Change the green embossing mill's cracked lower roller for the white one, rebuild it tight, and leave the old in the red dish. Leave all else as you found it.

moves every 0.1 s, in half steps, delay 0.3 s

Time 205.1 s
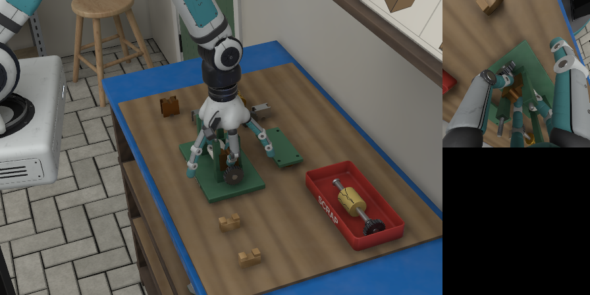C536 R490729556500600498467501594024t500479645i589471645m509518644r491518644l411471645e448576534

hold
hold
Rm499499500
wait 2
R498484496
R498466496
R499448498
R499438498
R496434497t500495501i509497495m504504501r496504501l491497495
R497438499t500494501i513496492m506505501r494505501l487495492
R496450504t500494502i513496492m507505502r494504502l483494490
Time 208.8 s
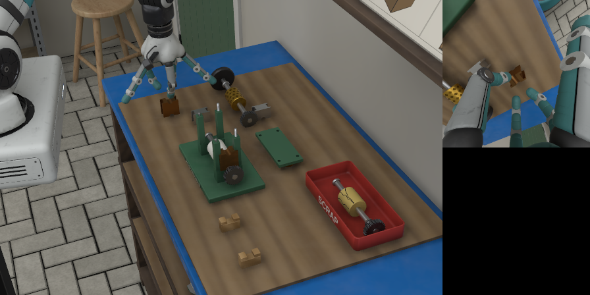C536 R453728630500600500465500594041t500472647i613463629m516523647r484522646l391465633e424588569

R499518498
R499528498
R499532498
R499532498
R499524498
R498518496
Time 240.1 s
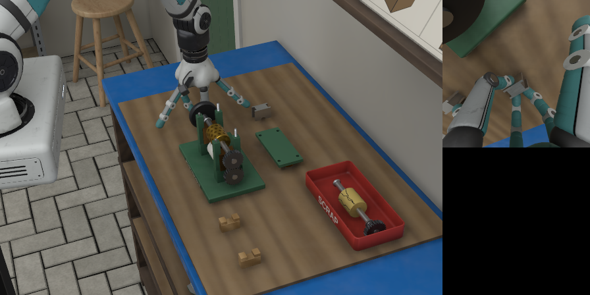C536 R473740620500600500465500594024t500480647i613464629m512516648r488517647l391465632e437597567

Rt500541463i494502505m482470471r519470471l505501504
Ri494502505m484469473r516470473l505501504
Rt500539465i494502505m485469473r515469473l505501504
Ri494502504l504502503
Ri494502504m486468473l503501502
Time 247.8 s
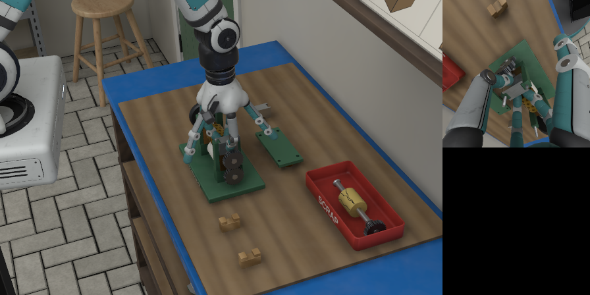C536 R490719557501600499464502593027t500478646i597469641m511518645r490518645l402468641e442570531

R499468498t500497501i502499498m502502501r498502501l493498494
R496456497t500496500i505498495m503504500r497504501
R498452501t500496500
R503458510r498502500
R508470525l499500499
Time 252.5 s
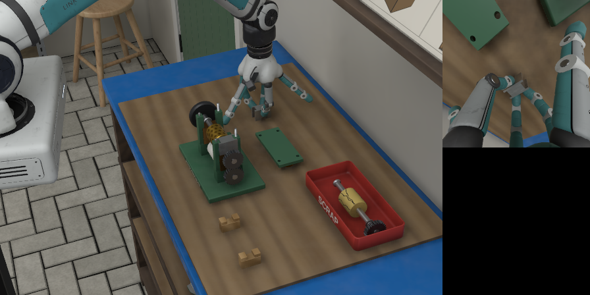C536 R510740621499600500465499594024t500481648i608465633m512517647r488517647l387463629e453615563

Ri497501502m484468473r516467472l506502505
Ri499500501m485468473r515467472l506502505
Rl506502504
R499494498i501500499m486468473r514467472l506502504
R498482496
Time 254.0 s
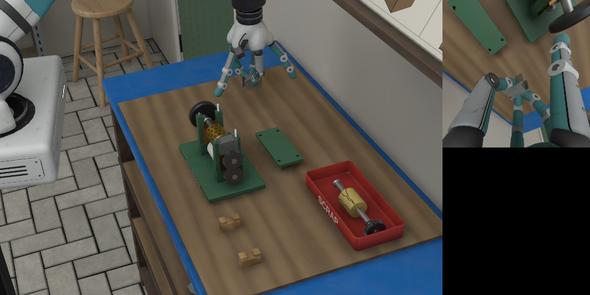C536 R504713613500600501464499593018t500484645i595469643m507516645r493516645l409470644e446592556

R440468421m490467474r510465473
R443482428
R450492436m491466475r509465474
R461504450
R472512463
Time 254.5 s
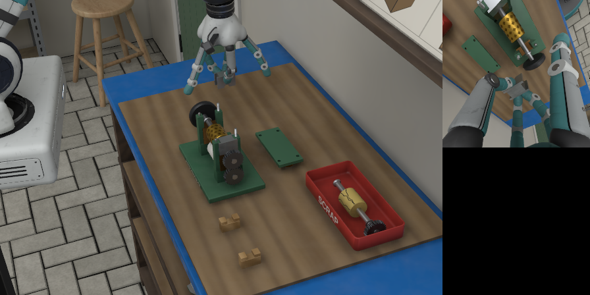C536 R488701592500600500465500594018t500484645i595469643m507516644r493515645l411471645e434571542

R481516476t500539464m492466476r508465474
R492516488
R496512496
Rm494466476r507465475
hold
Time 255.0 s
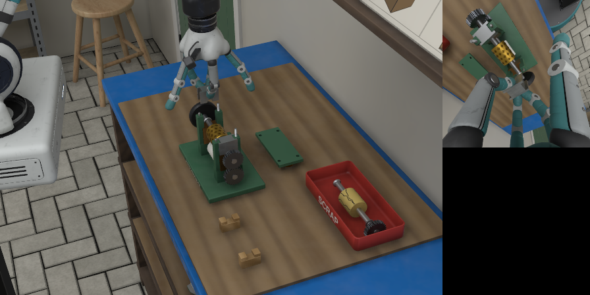C536 R480703582499600500465500594018t500483646i595469643m507515645r493515645l411471645e429565536

hold
hold
R499508498499500498500t500540463m495467476r506465475
R498518496498500496500
R496526497m496466477r505465476
R496526497
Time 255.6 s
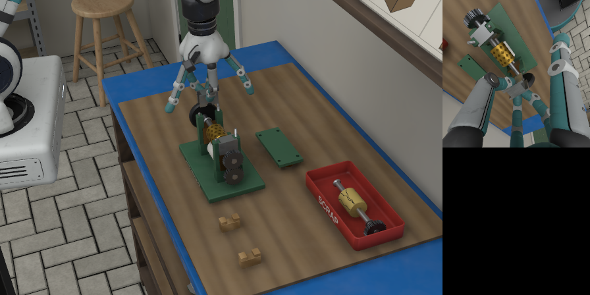C536 R480705582499600500465500594017t500483646i595469643m507515645r493515645l411471645e430566537

R499520498
R499512498m496467477r504465476
R499510498
R498512496m497466478r503465476
R498518496
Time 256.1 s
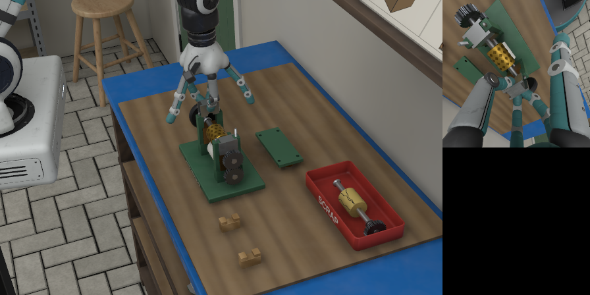C536 R480712582501600499465501594017t500483646i595469643m508514644r493514645l411471645e433569540

R498522496
R498520496m498467478r502465477
hold
Rm499467479r501465478
hold
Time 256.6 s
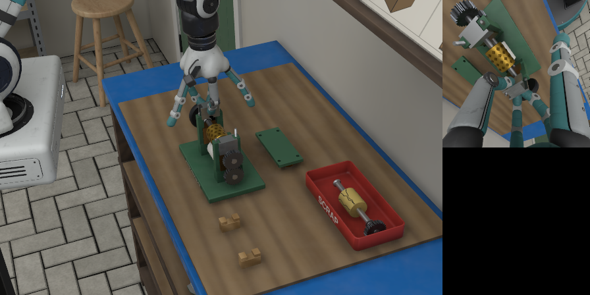C536 R480714583501600499465501594017t500482645i595469643m508514644r492514645l411471645e434570541

R497514495
R497522495
R497532495
R497536495t500540465m482471473r519471472
R497534495
R497530495
R498526496
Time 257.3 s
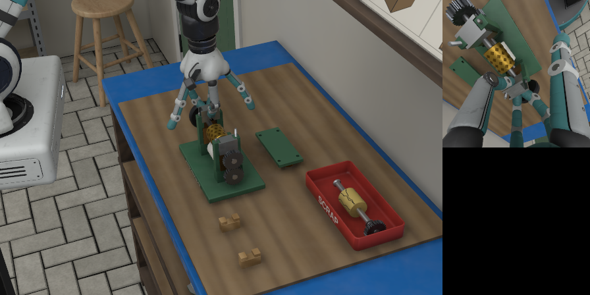C536 R480716583501600499465501594017t500482645i595469643m508514644r492514645l411471645e435571542

hold
hold
R496512497
R496506497t500531476i503499498m487476481r513476481
R498502496t500512494i501500499m495491495r505491495
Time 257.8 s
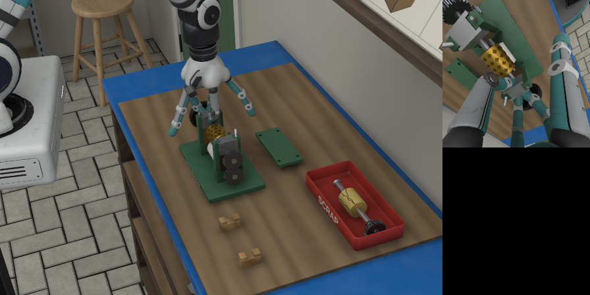C536 R480720582501600499465501594017t500483644i596469643m506515644r494515644l411471645e437573543

R496498497t500499500i501500500m500499500r501500500
Rm501500500r500500499
Rt500500499i502499499m500500499r500500499
Rt500500499m500500499r500500499
R498498496t500498499i503499498m502502500r498502500l496499498
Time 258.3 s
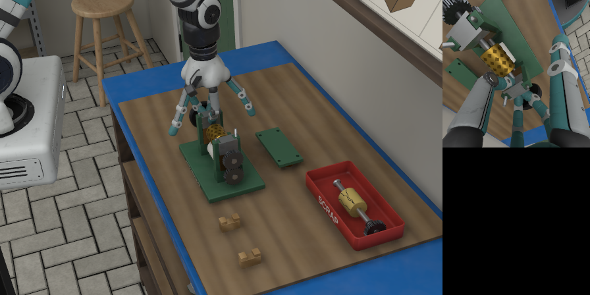C536 R480719582501600499465501594019t500482645i594469644m507516645r494516645l411471645e436573543

Rm503502500r497503500
Rt500499500m503502500
Rt500501500l498499499
Rm500500501
Rt500501500m499500500r499501501
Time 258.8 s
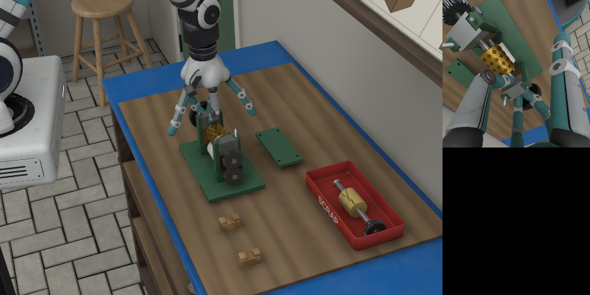C536 R480719582501600499465501594025t500479644i596468642m509518644r491518644l408470644e436573543

Rm499499500
hold
R499496498
R499484498r501500500
R499468498t500498500m501502500r500501500
R496456497t500493501i507498495m505505501r496504501l491497495
R498452496500502500500t500488502i511496491m509508502r492507501l487496492
R510460497500512500500t500486502i509497493m510510502r490509501l489496492
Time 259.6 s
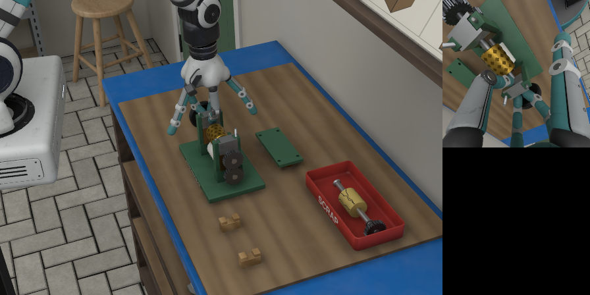C536 R480718582501600499465501594026t500480645i597468642m509518645r490520645l406470643e436572543

R523474497500526500500t500487501i507498495m510510501r490510501l494498495
R539490498500546500500t500488500i511497491m509510500r491510500l496499497
R557502498500566500500t500488500i509497492m508510500r492510500l495499496
R572516497500586500500i506498494
R583526496502598499500i503499497l496499497
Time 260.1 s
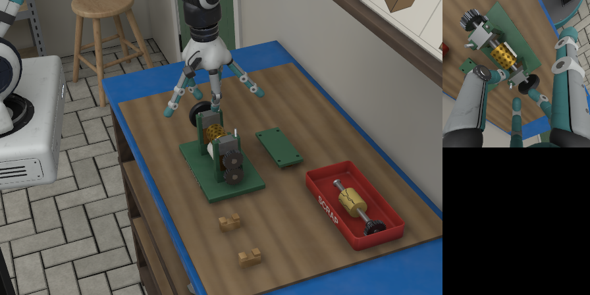C536 R483708582501600499475501597054t500464647i603466638m519528647r480529646l396466637e432568538

R588536496502602499500l496499497
R586544497502600499500m501501500l496498496
R575550498502590499500l496499496
R563554497502578499500l497499497
R546552497501556497500l496499497
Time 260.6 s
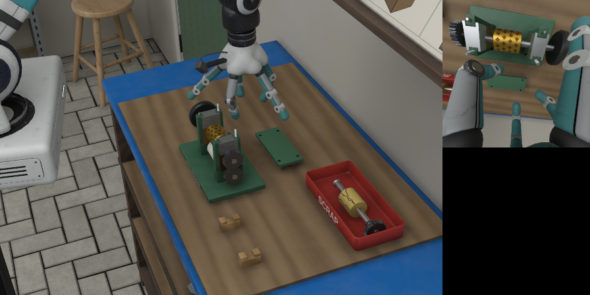C536 R503713582500600499552501586079t500452647i613463629m527538647r473538646l391465633e445578540

R528546497501536497500
R513536498501520497500l498499498
R505526497500508500500
R501512497500502500500
R499502498
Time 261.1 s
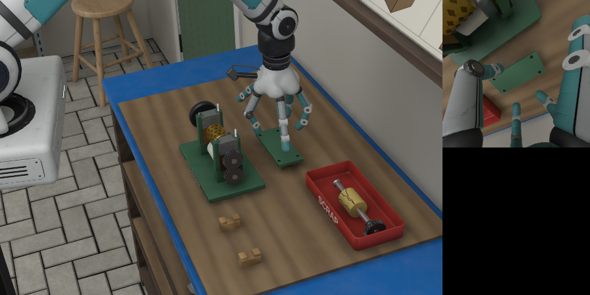C536 R518728582499600500592501538079t500452647i613463629m528539647r472538646l388464630e457593543

hold
hold
hold
R499512498
R497528499
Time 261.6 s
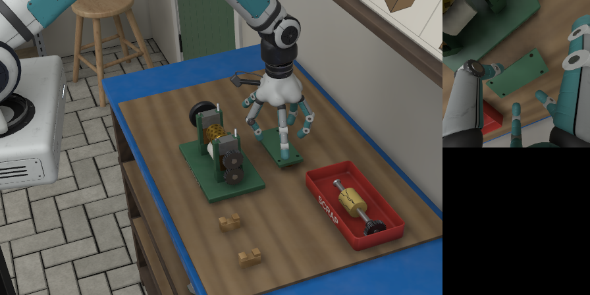C536 R519731582500600500594500534079t500452647i613463629m528539647r472538646l387463629e458596544

R497536499
R497536499
R499530498
R499520498
R499508498
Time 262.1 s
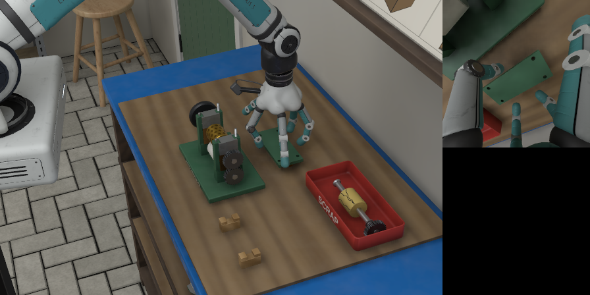C536 R519738582499600500594501535079t500452647i613463629m528539647r472538646l387463629e460600545

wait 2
Rt500502500m499499500r500499500
Rt500505500m497496500r502496500
Rt500505500
Rt500505500m497496500r503496500
Rt500505500m497496500r503496500
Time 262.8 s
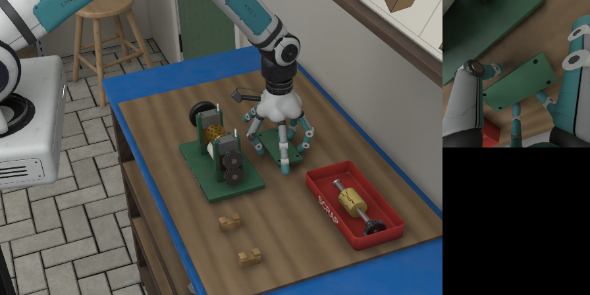C536 R519742582500600500594500535079t500453647i613463629m528538647r472538646l387463629e461603546

Rt500505500m497496500
Rt500505500m497496500r503496500
Rt500505498i499500501m498497499r502497499
Rt500515494i495502504m493489496r507490496l503501503
Rt500525489i494502505m488482492r512482492l506502505
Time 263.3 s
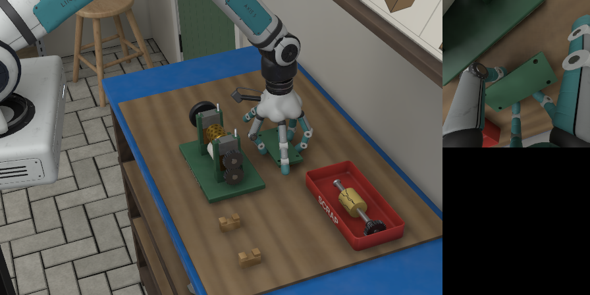C536 R519742582500600500594500535065t500460647i613463629m523533647r476533647l387463629e461603546

Rt500527488i494502505m487480490r513480491l507502506
Rt500527488i494502505m488479491l506502505
Ri494502505m490479491r510480491l506502505
Ri494502504m491479492r509480492l506502505
Ri494502504m492479492l506502504
R499494498i494502504r508479492
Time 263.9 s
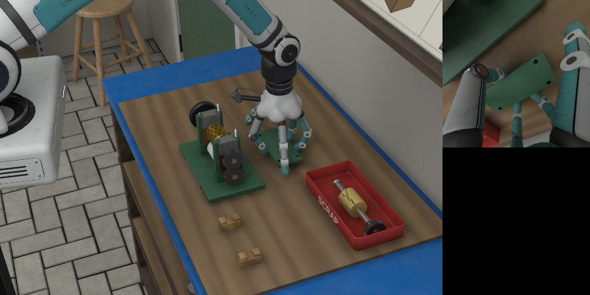C536 R519742582500600500594500535059t500463646i606466635m519532646r480532645l394465635e461603546

R499482498i493502504
R496464497t500527487i493502504m493478491r507479492l504501503
R493442495i494502503l505502503
R487420493i495502503l504501502
R474406488t500527488r506478492l500500499
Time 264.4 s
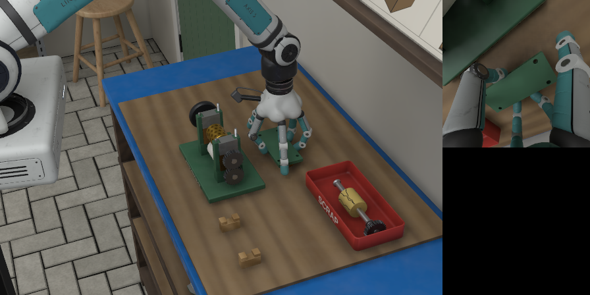C536 R519741582499600500594501535058t500462646i597469641m519531646r480531646l401468640e461603545

R458402483l501500500
R441406476m494478491l503501502
R430414473m494477491l505502503
R422430470
R421446468m495477491r505478491l501500500
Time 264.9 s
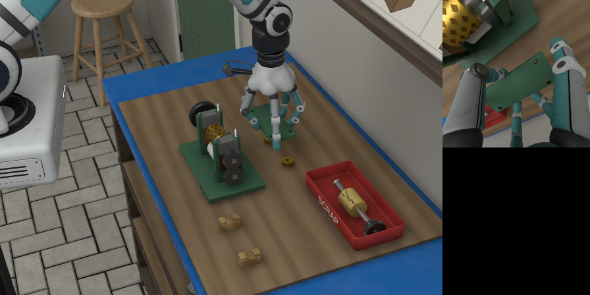C536 R514721580500600500594500535058t500462646i590471645m520531646r480531646l405469642e453586541

R427464470l501500500
R436482474
R449500479t500528487m495478492r504478492l502501500
R463512485
R479518490
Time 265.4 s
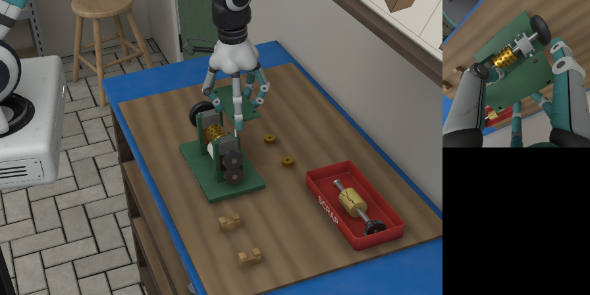C536 R494705572500600500594500535058t500462646i589471645m520530646r480530646l409471645e436568533

R491520496
Rm497478492r503478492
R499500498
hold
hold
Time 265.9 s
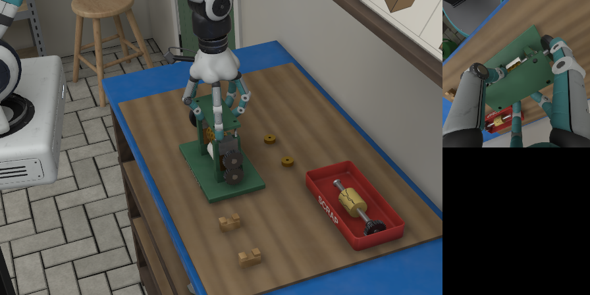C536 R486709569500600500594500535058t500462646i589471645m520530646r480530646l412471645e434566532

Rr502478492
hold
Rm498478492r501478492
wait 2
R499500498500502500500
R499506498m499477492
R497508499
R497504499
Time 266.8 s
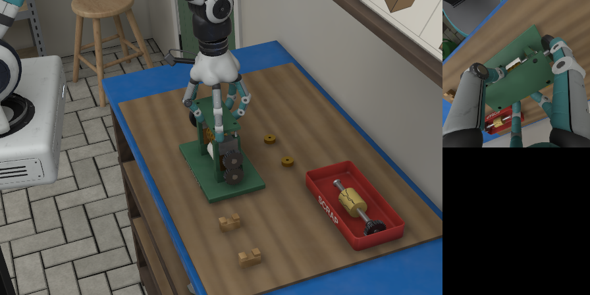C536 R486710569500600500594500534059t500461646i589471645m520530646r479530646l412471645e435566533

R499500498m500478493r500478493
hold
hold
hold
R496502497
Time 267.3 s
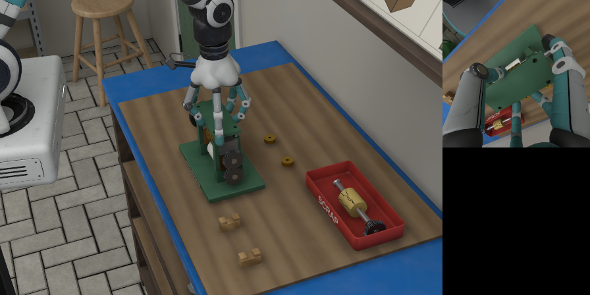C536 R486712569500600500594500534059t500461646i589471645m521530646r479530646l412471645e436568534

R497508499
R499510498
R499506498m501477492r499477492
R498504496
R496504497
R496502497
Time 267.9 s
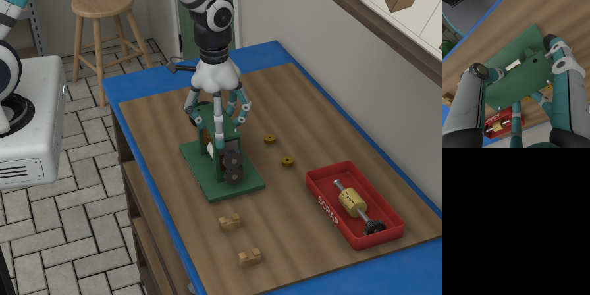C536 R486715570500600500594501534059t500461646i589471645m521530646r479530646l412471645e437569535

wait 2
R499500498t500515495m498489497r501489497
Rt500499500m500499500r500499500
Rm501500500r499500500
Rm501500500r499501500
Rt500501500m502501500
Rt500500499i502499499m502501500r498501500l498499499
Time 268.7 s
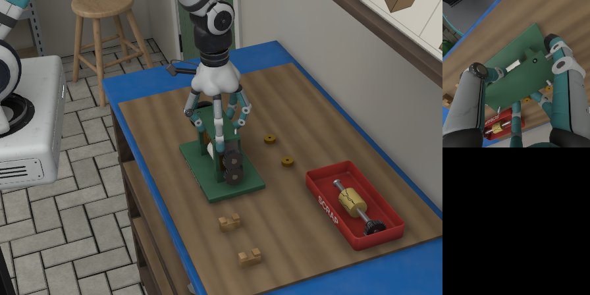C536 R486716570500600500594500534061t500459647i589471645m521530646r479530646l412471645e438570535

Rt500496500i505498497m505505500r496504500l494498497
Rt500492500i513496492m507508500r493508500l486495492
Ri513496492m505506500r495507500l486496492
Rt500497500i514495490r497504500l485495490
Ri511496491l491497494
Ri509497493l493498495
Rl495498496
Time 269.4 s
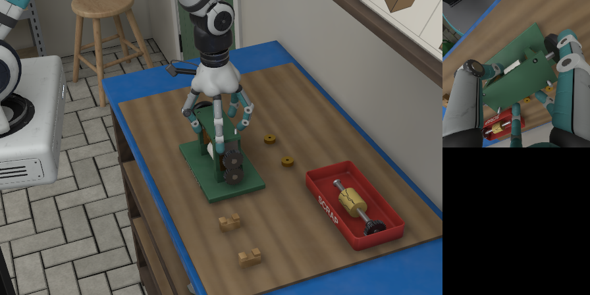C536 R486716570500600500594501534080t500451647i602467638m528538646r472539646l398467638e438570535

hold
Ri501500499l498499498
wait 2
R498484496
R498470496
R496460497
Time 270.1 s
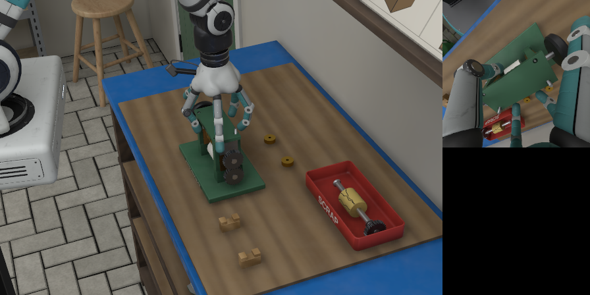C536 R486716570500600500594500534080t500452647i612464629m528539646r472539646l388463630e438570535

R497458499
R499462498
R499472498
R499484498
hold
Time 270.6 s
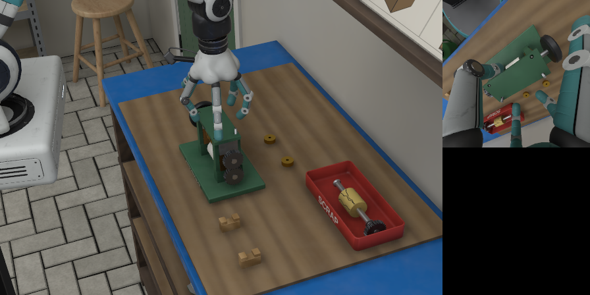C536 R486708569500600500594500534080t500452647i613463629m528539646r472539646l387463629e434566533

hold
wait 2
Rt500494502i496501503m504505502r496505502l503501503
Rt500481504i488504510m512516504r488516504l512504510
Rt500468502i479507514m520527502r481526502l521507514
Rt500470499i477507514m520528498r480528498l523508514
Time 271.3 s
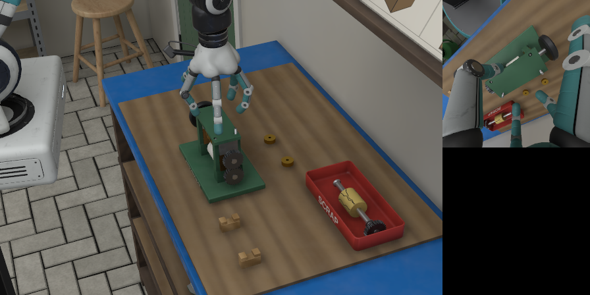C536 R486705570500600500594500534081t500451647i613463629m528539646r472539646l387463629e432565531

Rt500477496m514519496l517505508
Rr493510497l509503504
hold
hold
R501492497500494500500t500505500i498501501m499499500r501499500l503501501
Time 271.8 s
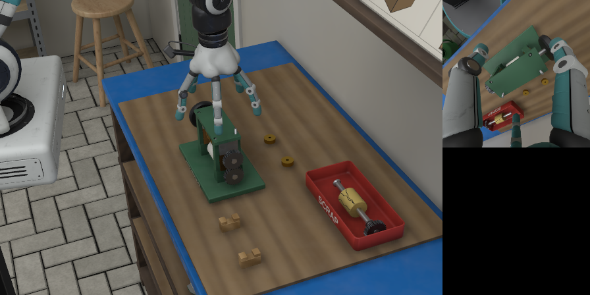C536 R486705570500600500594500534158t500413648i588471646m551571647r449571647l413472645e432565531

R504488498500486500500t500511500i494502500m497496500r503496500l506502500
R510486497500474500500t500512500i491503500m495493500r505493500l509503500
R516486496500460500500t500509500i490503500m494492500r506492500l510503500
R521490498500448500500t500506500i491503500m494492500r506492500l509503500
R524494499500440500500t500505500i490503500m494492500r506491500l510503500
